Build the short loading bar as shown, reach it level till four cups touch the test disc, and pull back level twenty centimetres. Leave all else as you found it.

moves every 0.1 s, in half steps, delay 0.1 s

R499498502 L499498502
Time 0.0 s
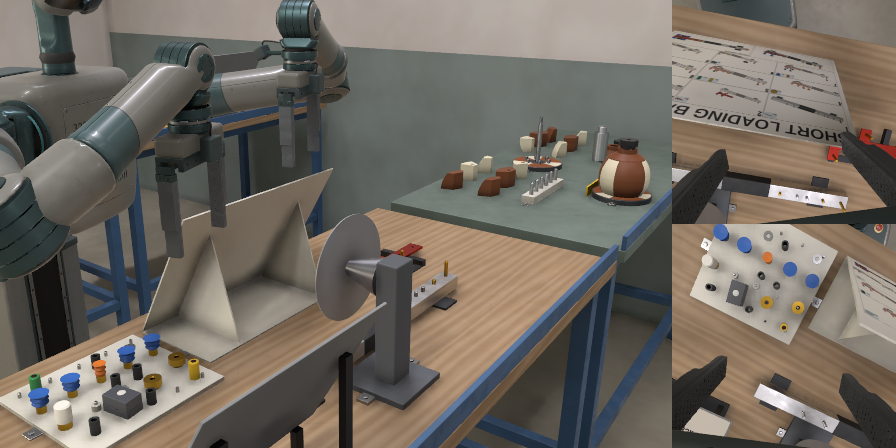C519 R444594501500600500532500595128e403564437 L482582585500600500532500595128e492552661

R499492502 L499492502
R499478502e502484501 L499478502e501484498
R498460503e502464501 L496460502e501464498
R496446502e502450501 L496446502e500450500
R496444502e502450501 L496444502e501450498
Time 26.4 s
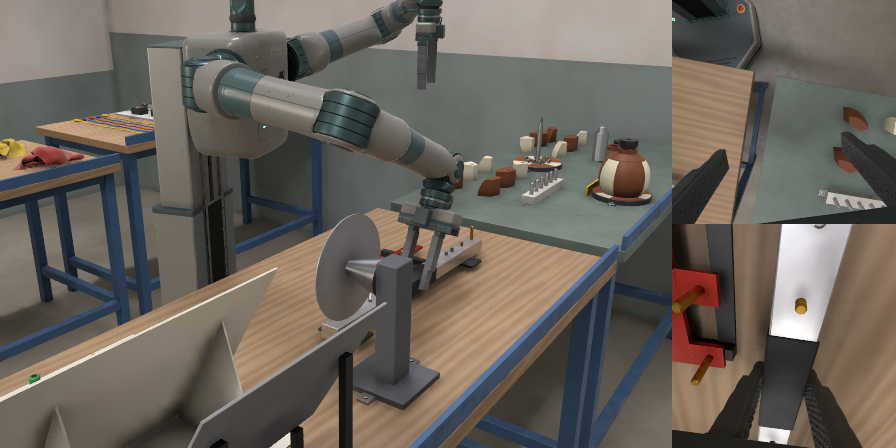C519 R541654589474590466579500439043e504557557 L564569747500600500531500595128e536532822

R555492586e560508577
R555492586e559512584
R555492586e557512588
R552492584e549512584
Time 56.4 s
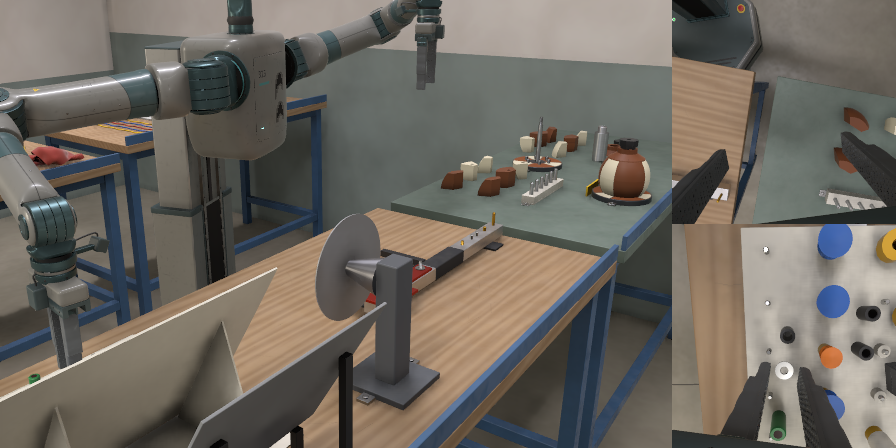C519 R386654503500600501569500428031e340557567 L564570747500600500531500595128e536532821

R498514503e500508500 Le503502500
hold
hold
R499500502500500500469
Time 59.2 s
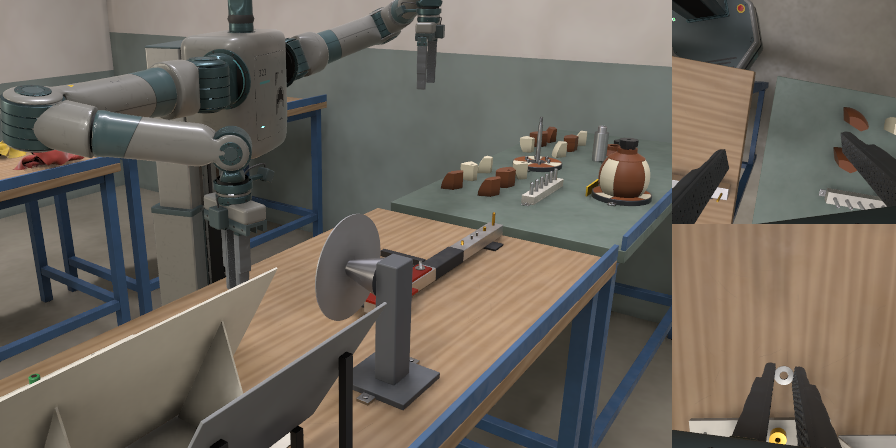C519 R456633541499600500569500428020e370552540 L564569747500600500531500595128e537532821

R639496582
R640496583
R640496583
R641496581
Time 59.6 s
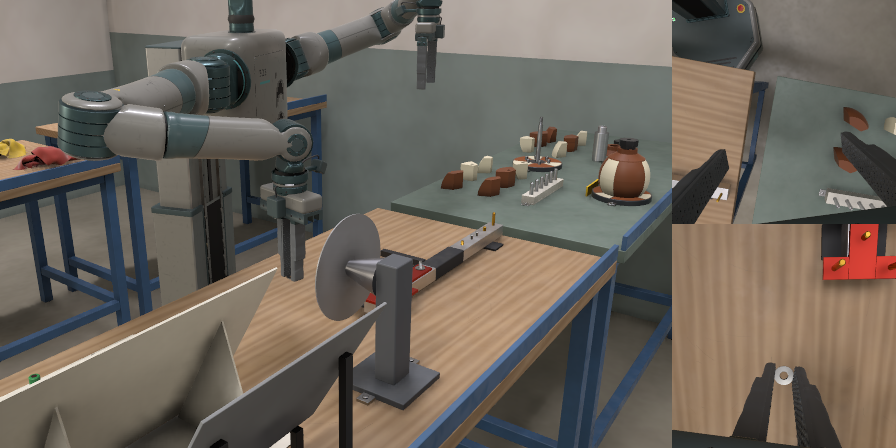C519 R481633555499600500568500427020e398552527 L564569747500600500531500595128e537532821

R640496580e691498486
R639496582
R640494580
R640494580
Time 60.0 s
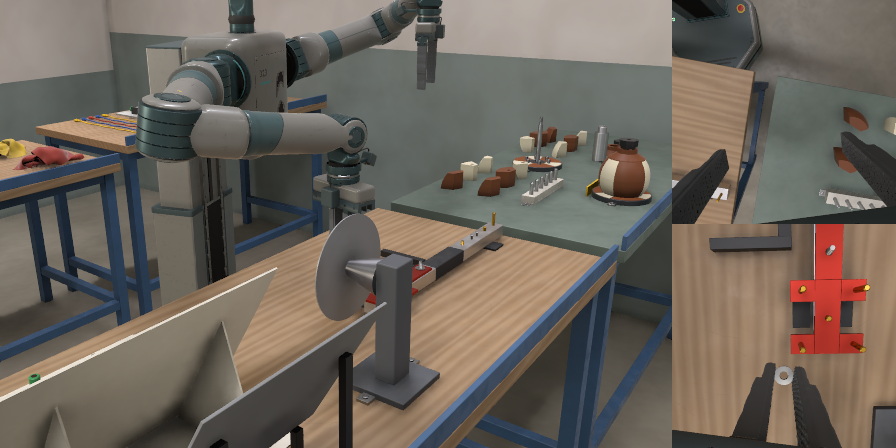C519 R505633569499600500568501427020e431553523 L564569747500600500532500595128e537532821

R635498579
R620508570
R598520559
R564528538
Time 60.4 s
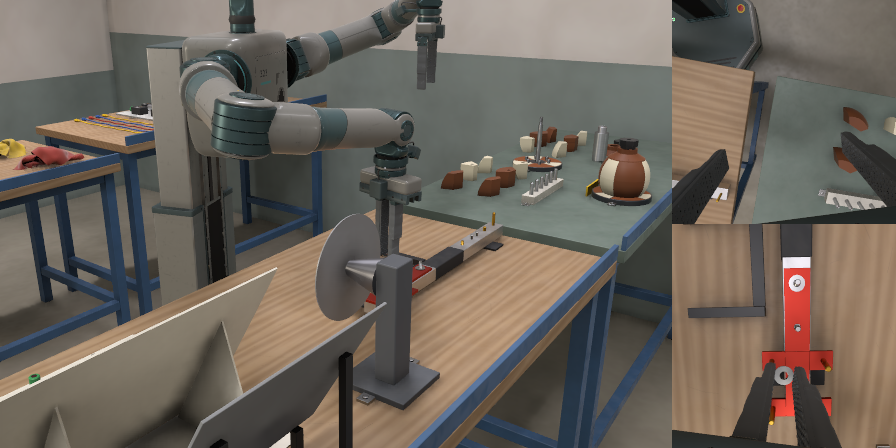C519 R528633582499600500568501427020e460553529 L564569747500600500532500595128e536532821

R533530520
R511522506
hold
hold
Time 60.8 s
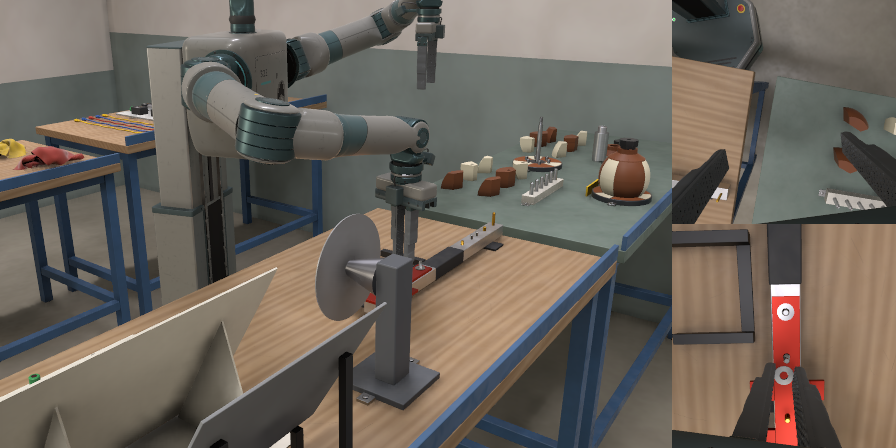C519 R535638586500600500568500427020e469556532 L564569747500600500532500595128e536532821

hold
hold
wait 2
R497498498
hold
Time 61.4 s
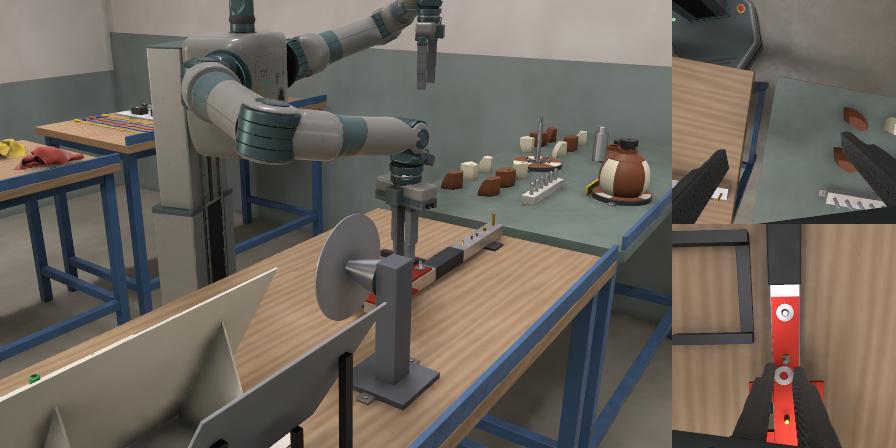C519 R535638586500600500568500427020e469556533 L564569747500600500531500595128e536532821

hold
hold
R504510505
R508520509
R508528509e522510511
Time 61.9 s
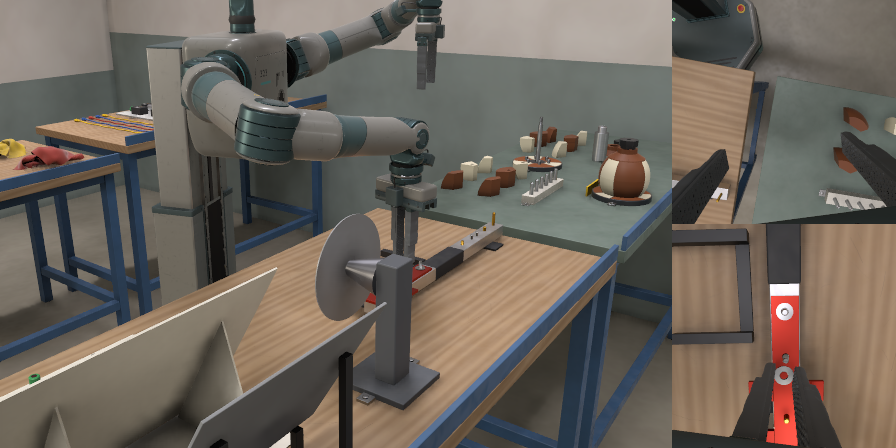C519 R535638585500600500568500427020e469557532 L564569747500600500531500595128e536532821

R506528505498502499500
R503524502
R499524502
R497526500
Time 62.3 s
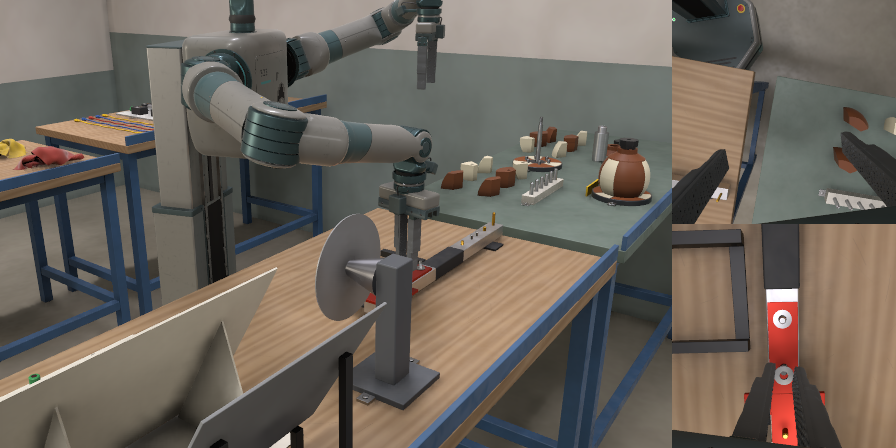C519 R537643587500600500568500426020e472558534 L564569747500600500531500595128e536532821

R497528500
R498522499
hold
hold
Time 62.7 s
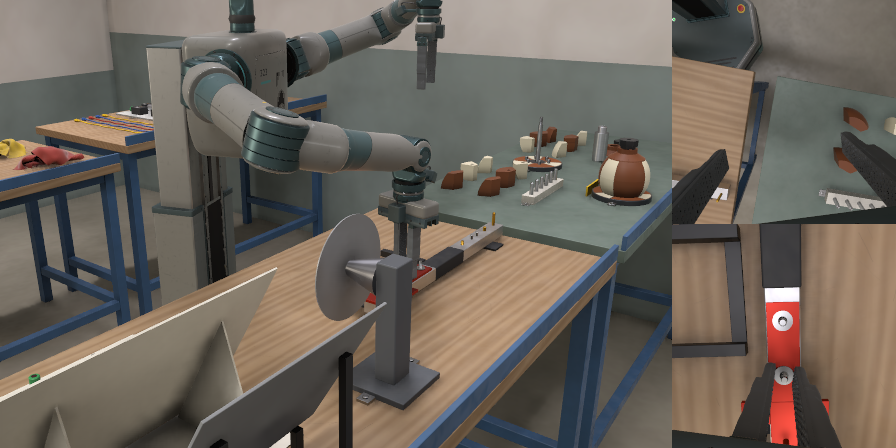C519 R536648587500600500568500426020e472561534 L564569747500600500531500595128e536532822

hold
R497500500500500500521
hold
hold
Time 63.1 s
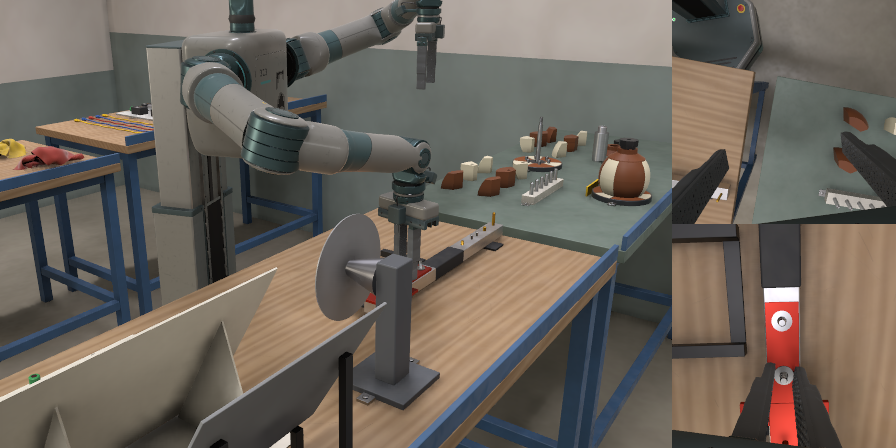C519 R537648586500600500568499426033e472561534 L564569747500600500531500595128e536532822

hold
R497492500
R497476500
R498448499
R498418499
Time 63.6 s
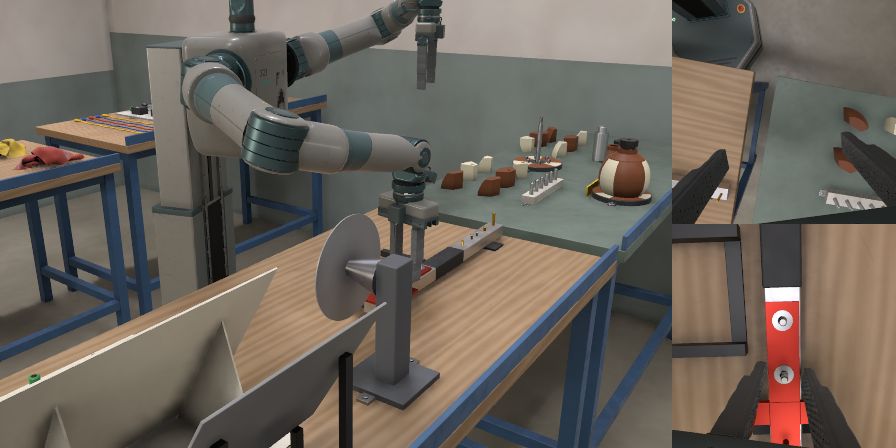C519 R536647587500600500568500426041e472561534 L564569747500600500531500595128e536532822

R476410485500494500500
R442426461500486500500
R404454435500480500500e391472458
R380480417500474500500e361482455
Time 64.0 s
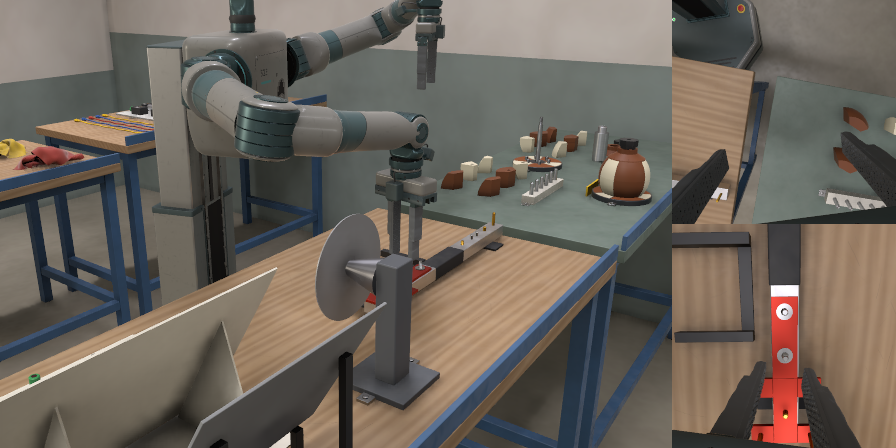C519 R533634584501600500570499429041e467554531 L564570747500600500532500595128e536532822

R367496410500472503500
R364502408500470503500
R366504409500470503500
R365506411499470502500
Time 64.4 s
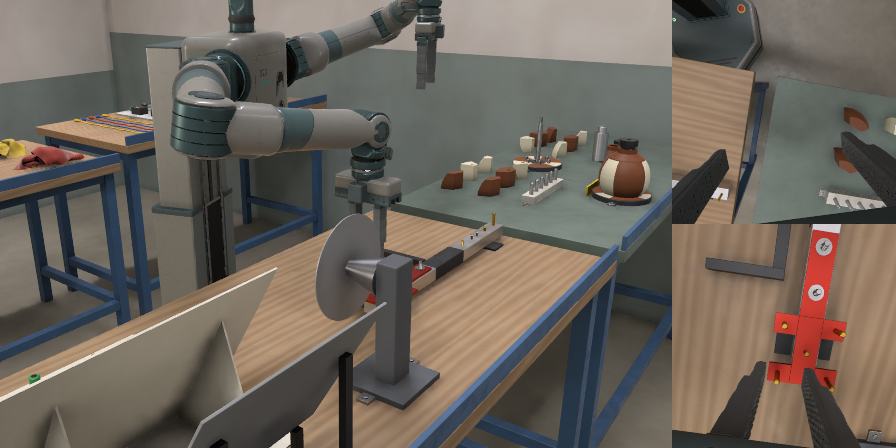C519 R512632570501600500581499441041e441552524 L564569747500600500531500595128e536532822

R365504411499470502500
R364504408499470502500
R364504408499470502500
R366504409499470502500
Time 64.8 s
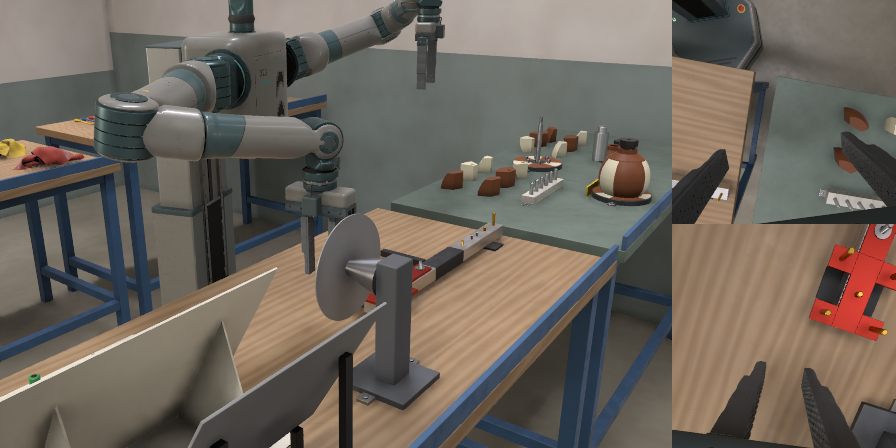C519 R489633554501600500590499456041e410553525 L564569747500600500531500595128e536532821

R366504409500470500500e349498551
R366502409500468500500e357500560
R363504409499468502500e368502566
R365504411499468502500e384500565
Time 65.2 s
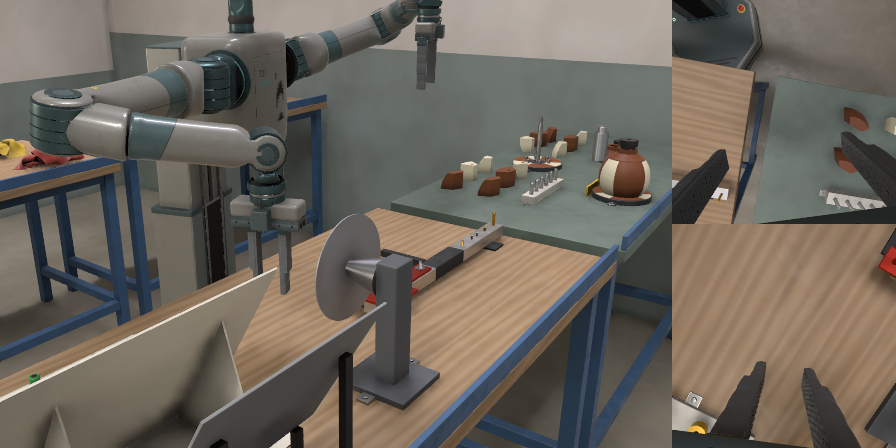C519 R466634538501600500596499473041e381552533 L564569747500600500531500595128e537532821

R365504411499470502500e396496565
R366504409499470502500e410496563
R379514419499474502500e433496552
R400534433499478502500e453500540
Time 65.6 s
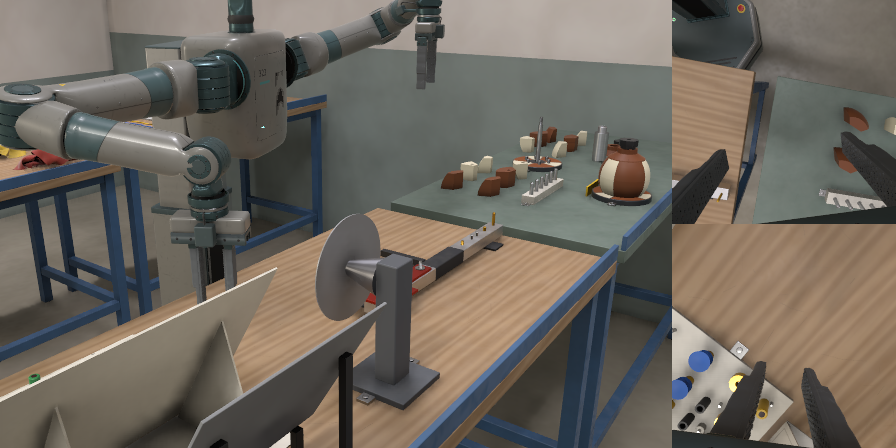C519 R443635522501600500600499492041e362552545 L564569747500600500531500595128e537532821

R431548456499484502500
R461548476
R483534490
hold
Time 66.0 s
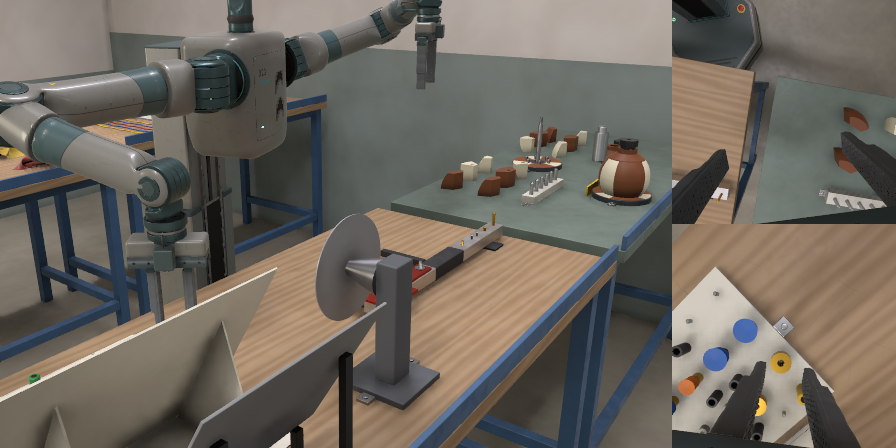C519 R429642513500600500600500502041e356552550 L564569747500600500531500595128e537532821

hold
hold
hold
R499498502
hold
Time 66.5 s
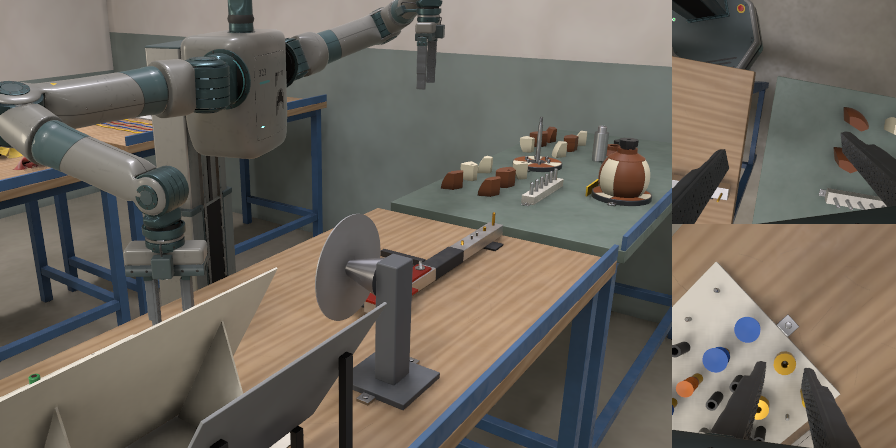C519 R428644512500600500600500503041e356552550 L564569747500600500532500595128e537532821

R500498503
hold
R500498503
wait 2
R499514502
R498532503
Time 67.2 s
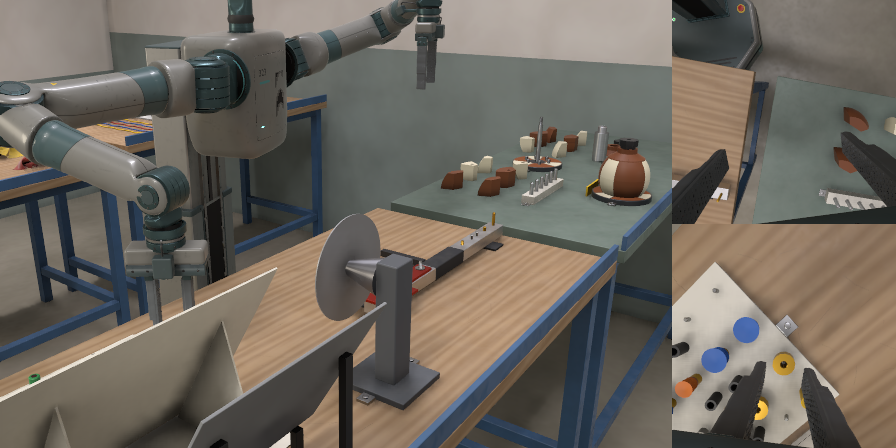C519 R429644512500600500600500503041e356552549 L564569747500600500531500595128e537532821

R498546503
R499550502e512510491
R499544502
R500532503
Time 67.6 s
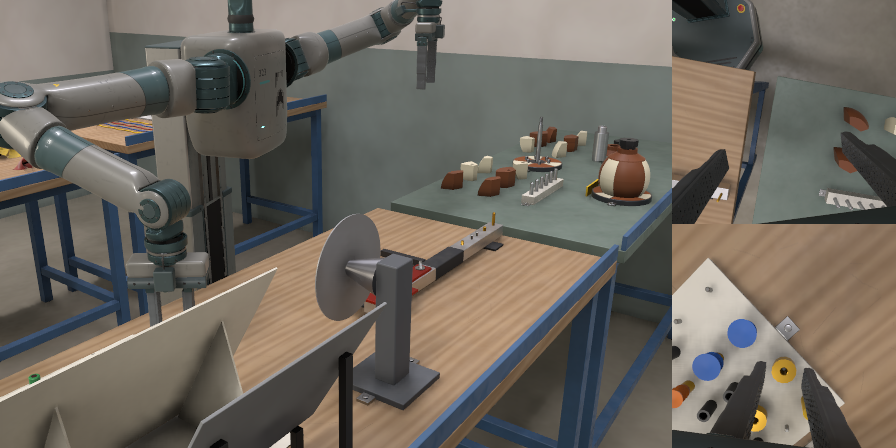C519 R428651512500600500600500503041e358552548 L564569747500600500531500595128e537532821

R499518502
hold
hold
hold
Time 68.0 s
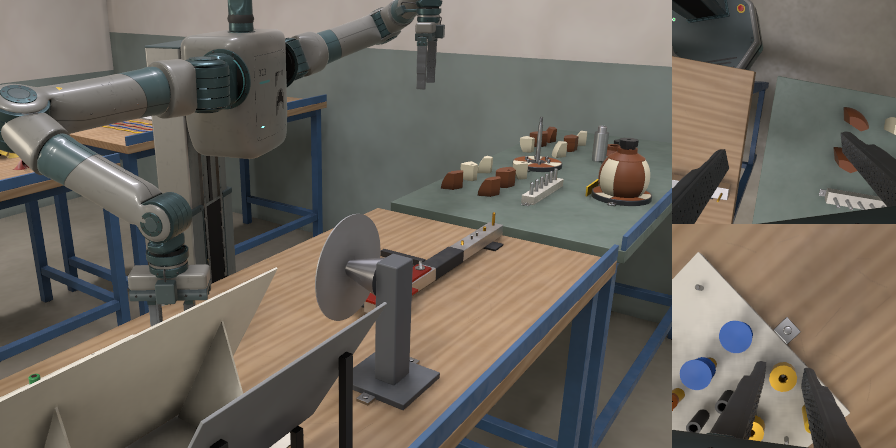C519 R429655512500600500600500503041e359553547 L564569747500600500531500595128e537532821

R498498503500498500460
hold
hold
R499498502
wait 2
R499482502
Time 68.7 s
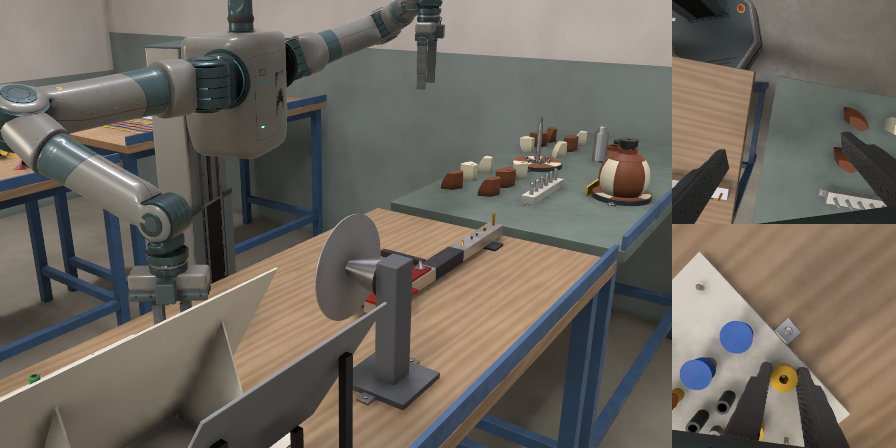C519 R429655513500600500600500504029e359553547 L564569747500600500531500595128e537532821

R499462502
R499436502
R502418504e482492514
R515402514500494500500e484494511
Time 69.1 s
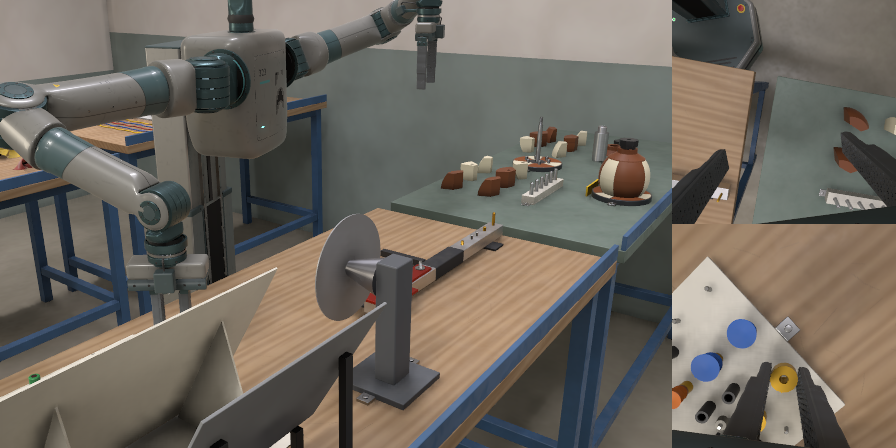C519 R429649512500600500600500503029e358552548 L564569747500600500531500595128e537532821

R532400527500486500500e497496500
R566424549500470500500e523496480
R596456572500456500500e551498458
R617482588502448501500e576502442
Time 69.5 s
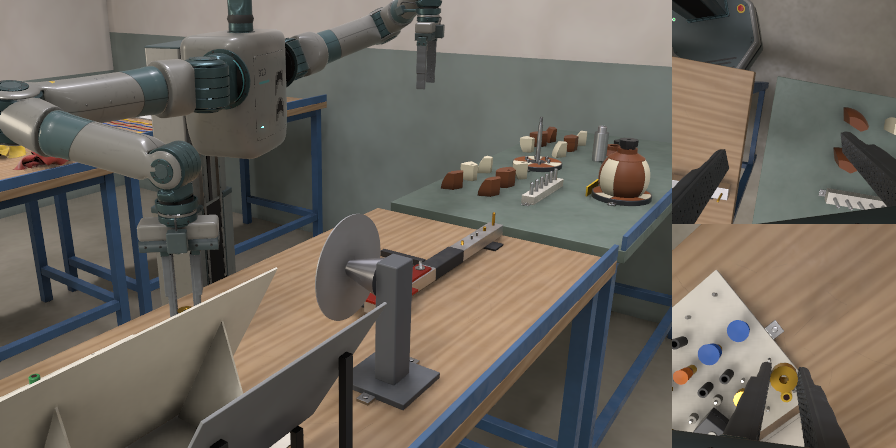C519 R436634518500600499599500514029e357551549 L564569747500600500531500595128e537532821

R623492593502444501500e591504436
R623496595501444498500
R623496595501444498500
R623496595501444498500
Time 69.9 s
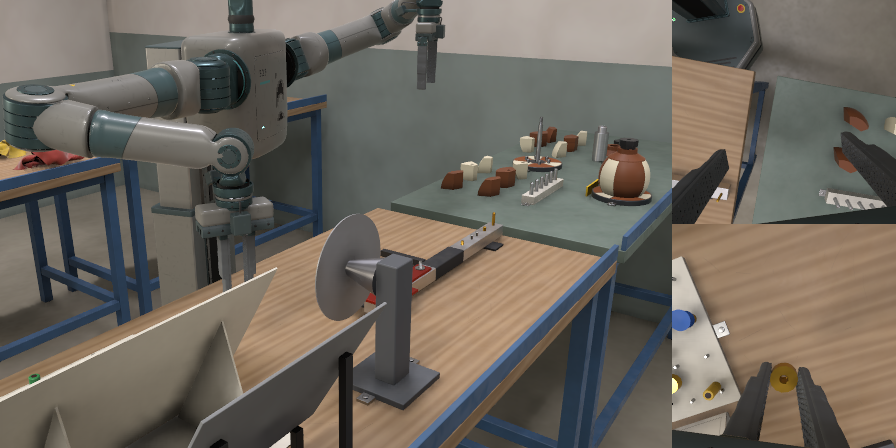C519 R457633533500600499589501546029e371551539 L564569747500600500532500595128e537532821

R623494595501444498500
R623494595501444498500
R622496594501444498500
R623496593500444500500
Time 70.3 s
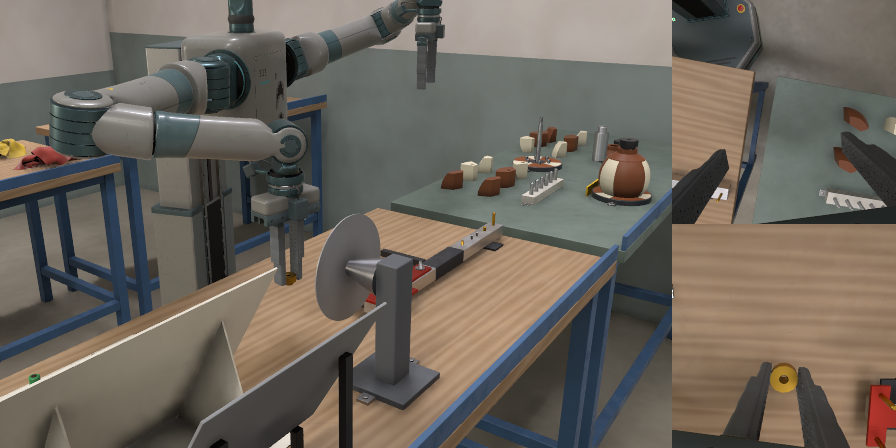C519 R479632549500600499569500572029e394552528 L564569747500600500531500595128e537532821

R623496593500444500500e674502475
R625494594501444498500e680496490
R623494595501444498500
R622494594501444498500
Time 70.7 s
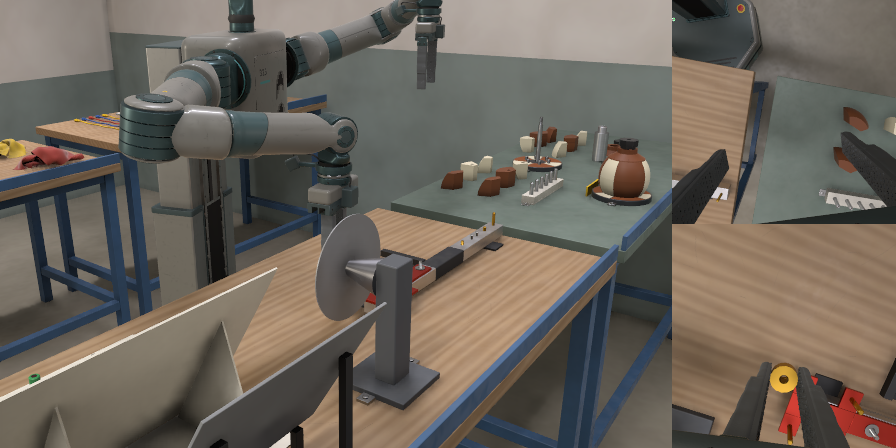C519 R501632565500600500541500591029e424553523 L564569747500600500531500595128e537532821

R622494594501444498500
R623494593501444498500
R622496594501444498500
R622496594501446498500e655496557
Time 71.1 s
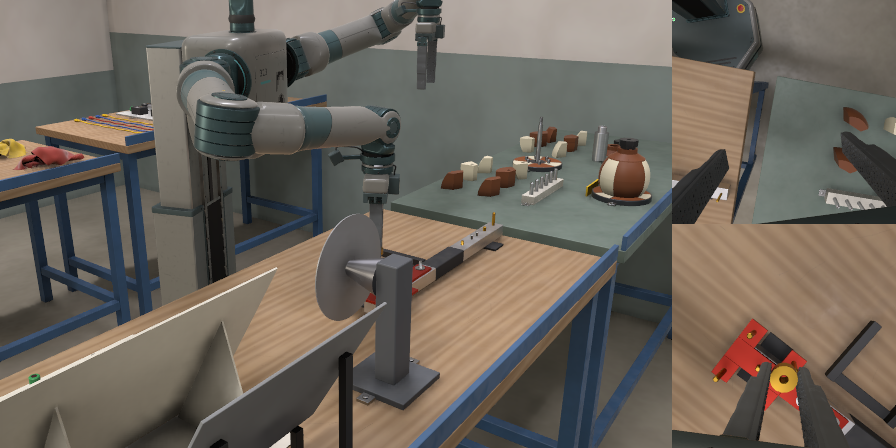C519 R522631581499600500508500600029e453553527 L564569747500600500531500595128e536532821

R619498592500446497500e645498564 Le505506496
R604506578500454497500 Le501498498
R584518565500462497500
R553528540500476497500
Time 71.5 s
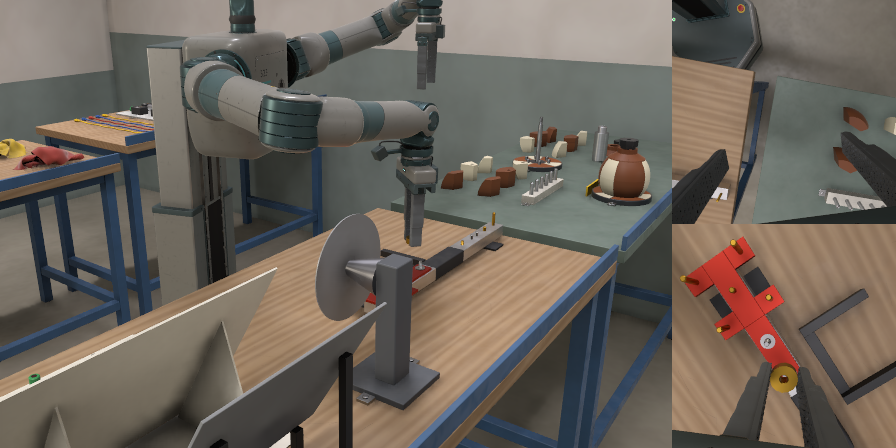C519 R542632596499600500478500597029e479553537 L564569747500600500531500595128e537532821

R526530519501486498500
R506520505
R498510499
hold
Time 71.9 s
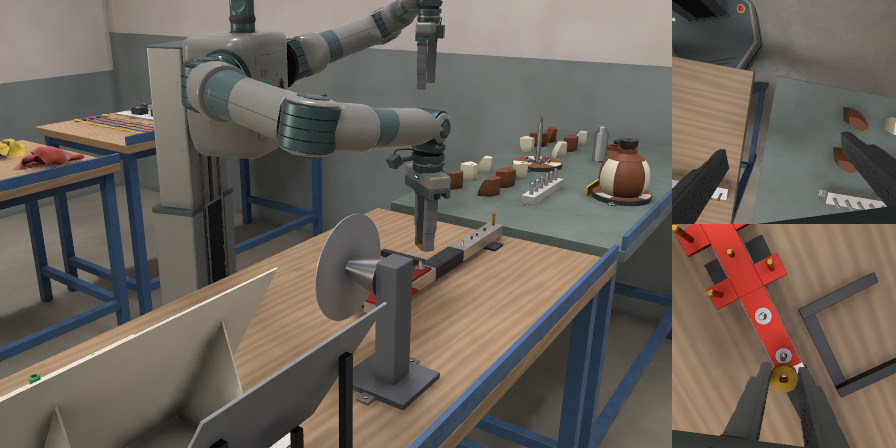C519 R547636600500600500469500595029e486556542 L564569747500600500532500595128e536532822

hold
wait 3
R497498498
hold
hold
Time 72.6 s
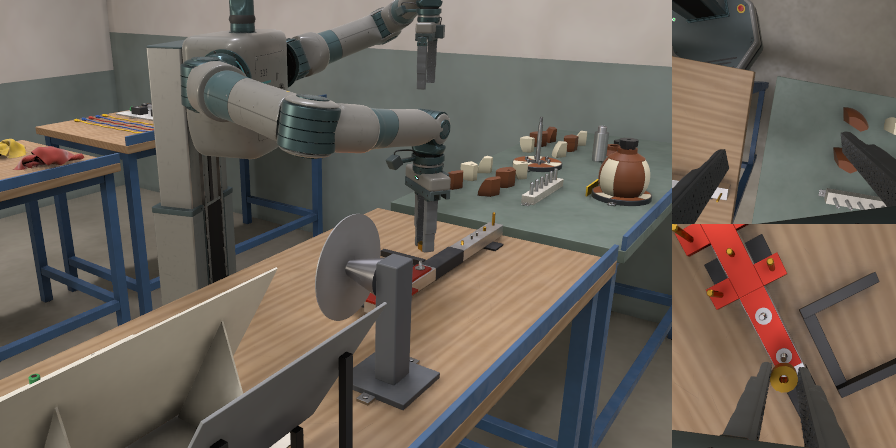C519 R547636600500600500469500595029e486556542 L564569747500600500531500595128e536532822

hold
R490510497
R484520495
R482526494
R488526496
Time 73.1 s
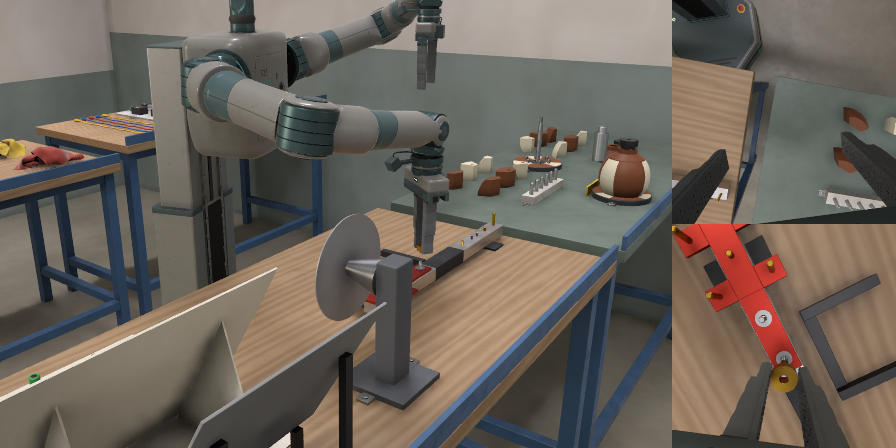C519 R546638599500600500469500595029e485557541 L564569747500600500531500595128e536532822

R492524497
R496522499
R497520500
R497520500
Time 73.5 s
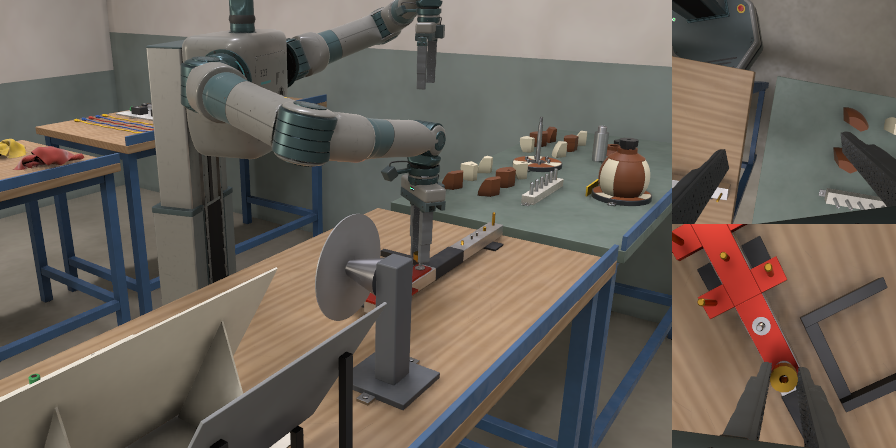C519 R545643599500600500469500595029e484559541 L564569747500600500531500595128e536532822

hold
R497506500
hold
hold
R497502500500518500500
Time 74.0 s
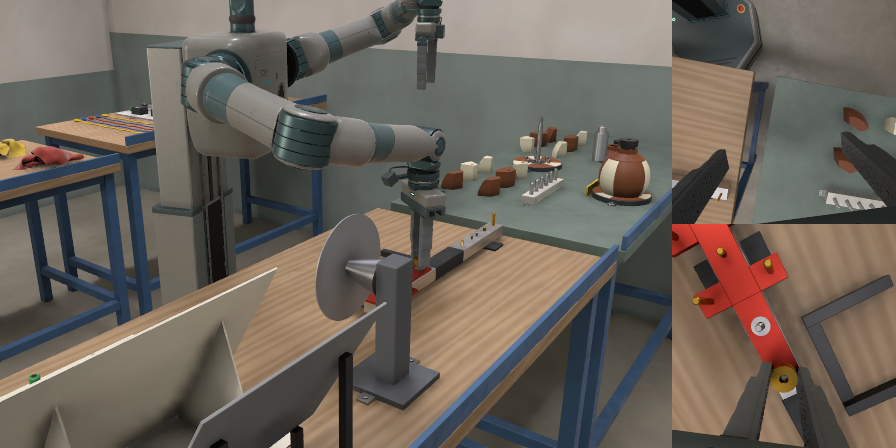C519 R545645599500600500469500595029e484561541 L564569747500600500531500595128e536532822

R497502500500538500500
R497502500500572500500
R497502500500602500500e502506501
R497502500500624500500
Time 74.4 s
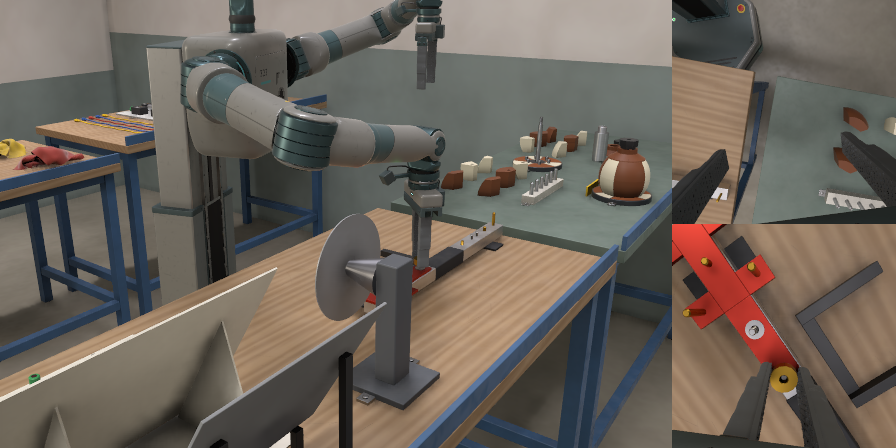C519 R545645599500600500488500599029e484562541 L564569747500600500531500595128e536532822

R497502500500634500500
R497502500500636500500
R497502500500636500500
R497502500500636500500
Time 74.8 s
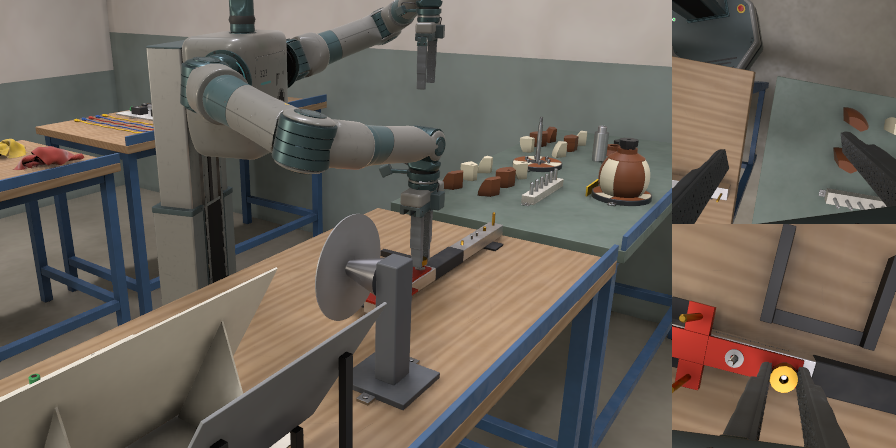C519 R545645599500600500559500580029e484563541 L564569747500600500532500595128e536532821

R497502500500638500500e500514503
R497502500500638500500
R497502500500638500500
R498502499500636500500
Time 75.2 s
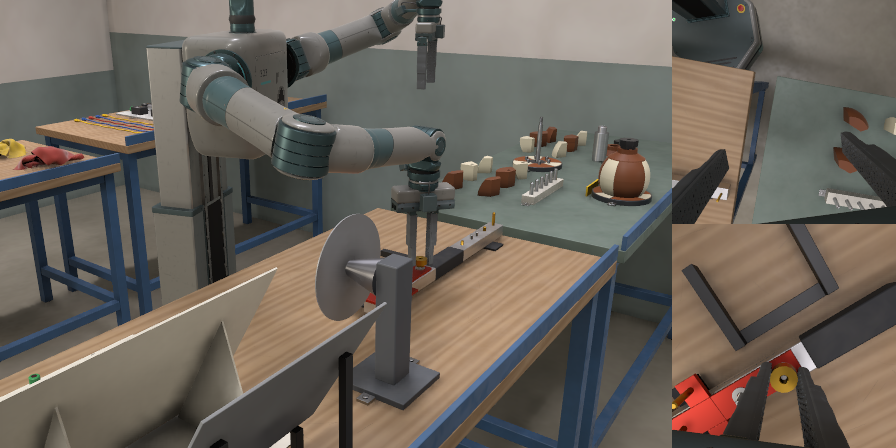C519 R546645599500600500599500512029e484565541 L564569747500600500531500595128e536532822

R498502499500636500500
R498502499500638500500e500514503
R498502499500638500500
R498502499500638500500
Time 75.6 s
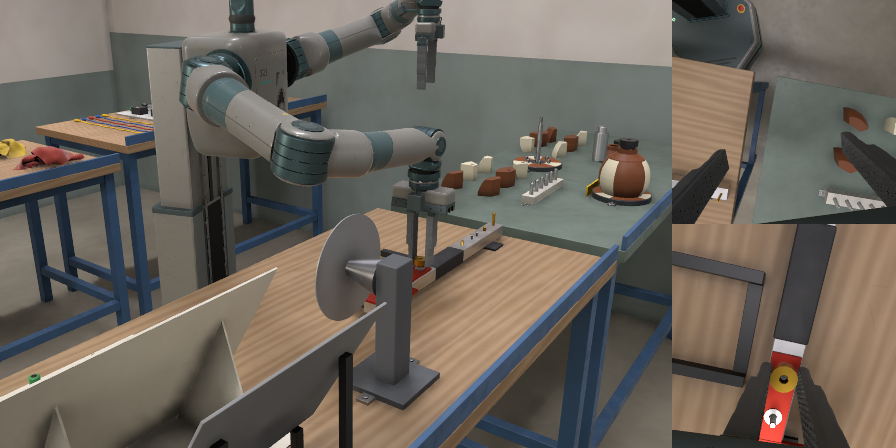C519 R546645599500600500577500437029e483568541 L564569747500600500531500595128e536532822

R498502499498638499500
R498502499498638499500
R497502498498636499500e498518503
R496502499500636500500
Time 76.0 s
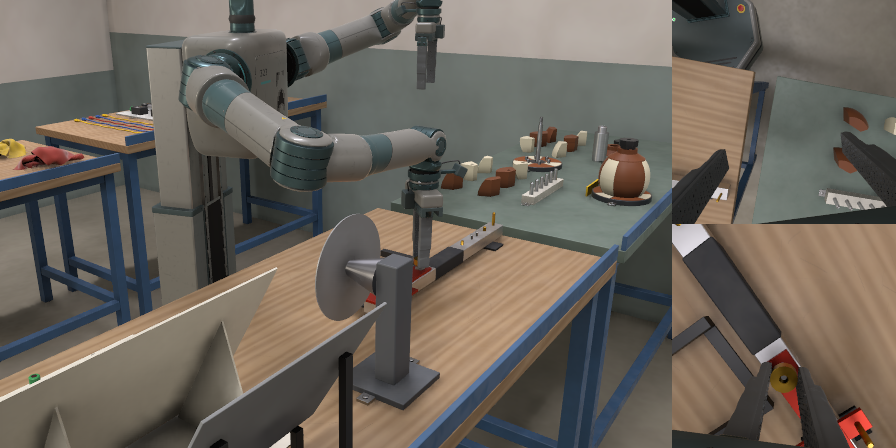C519 R546645599500600500507500400029e483571542 L564569747500600500531500595128e536532822

R496502499500638500500
R496502499500638500500e499514502
R496502499500638500500
R496502499500636500500
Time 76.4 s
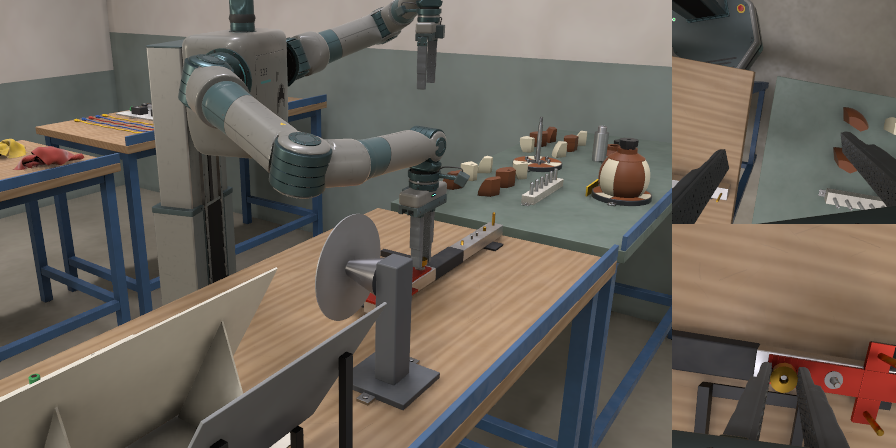C519 R546645598500600500433500426029e482574542 L564569747500600500531500595128e536532822

R496502499500636500500
R496502499500628500500
R496502499500614500500
R496502499500588500500
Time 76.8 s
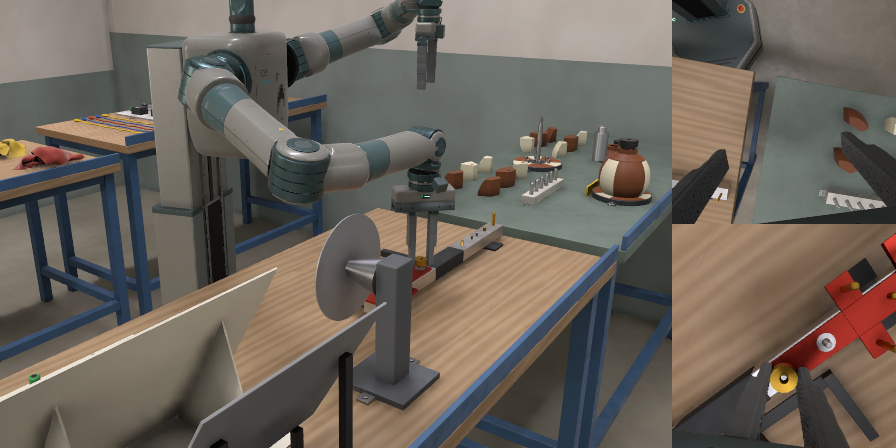C519 R546645598500600500400500497029e481577542 L564569747500600500531500595128e536532822

R497502500500560500500
R497502500500534500500
hold
hold
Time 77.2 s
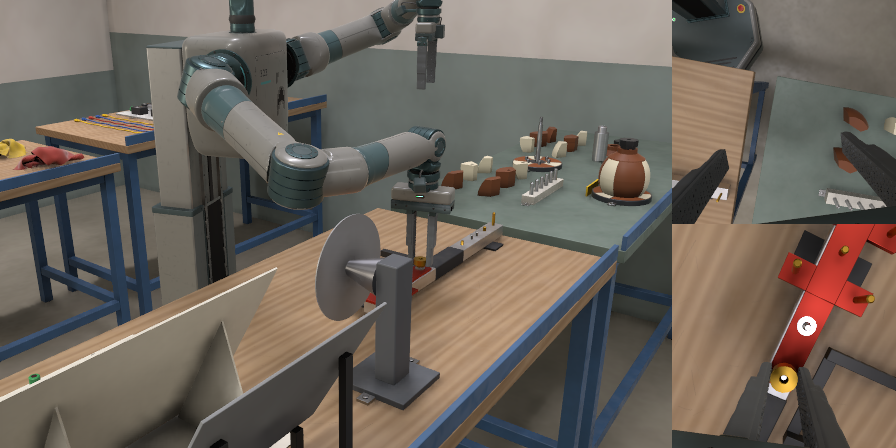C519 R545645598500600500407500538029e481579543 L564569747500600500531500595128e536532822

hold
hold
R496502499500500500514
R496502499500500500509
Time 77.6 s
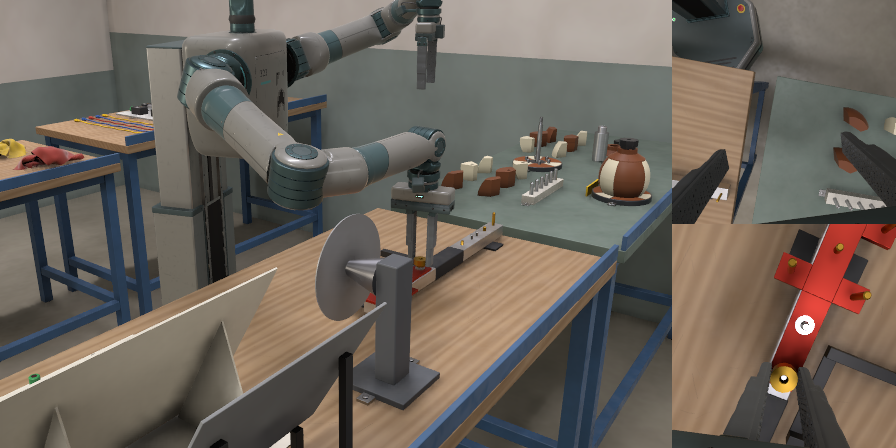C519 R545645598500600500408500540029e481579543 L564569747500600500531500595128e536532822

hold
hold
R498498499500492500500
R500498500500476500500
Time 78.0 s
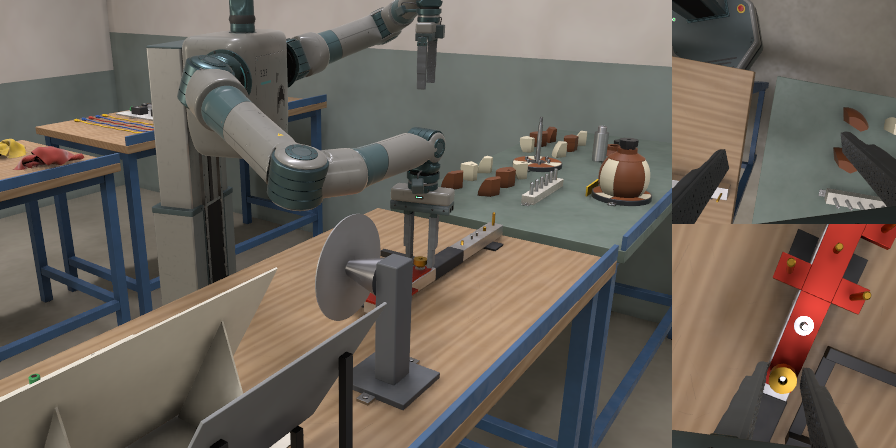C519 R545646598500600500408500539038e481579543 L564569747500600500531500595128e536532822

R500498500500448500500
R500498500500416500500e506484499
R498498499500390500500
R496498499500376500500
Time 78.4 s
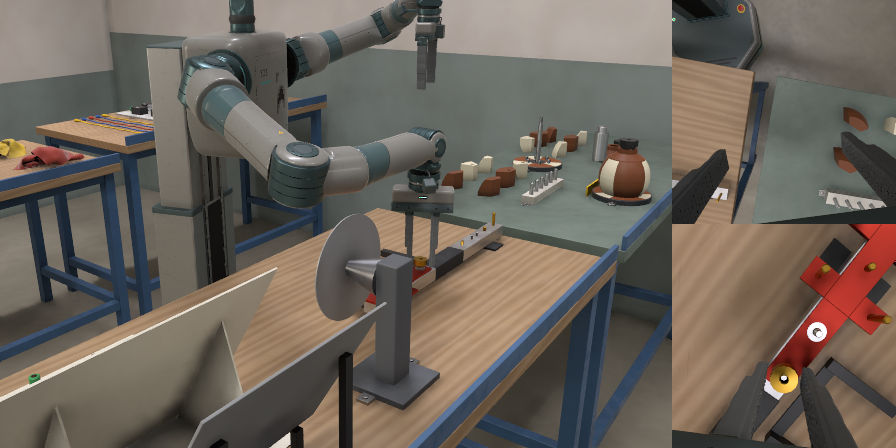C519 R546646599500600500400500506038e481578543 L564569747500600500531500595128e536532822

R496498499500370500500
R497498500500368500500
R498498499500366500500e507476498
R497498500500366500500
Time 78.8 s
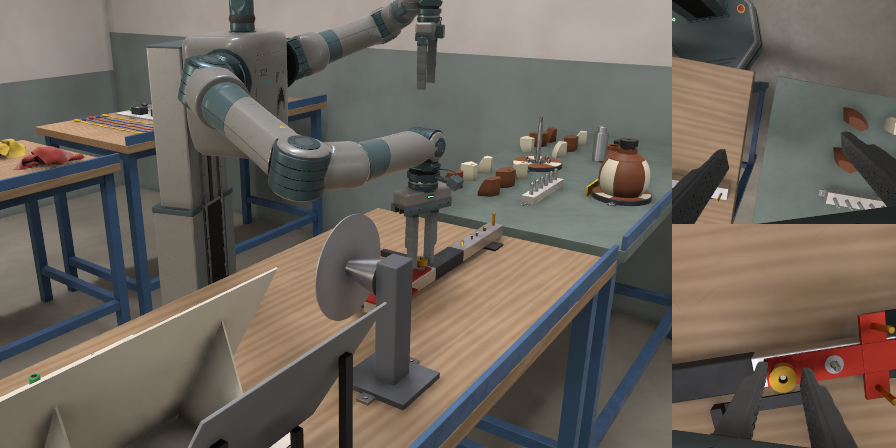C519 R545646598500600499424500435038e482575542 L564569747500600500531500595128e536532822

R498498499500366500500
R497498500502368501500
R497498500502368501500
R497498500502368501500
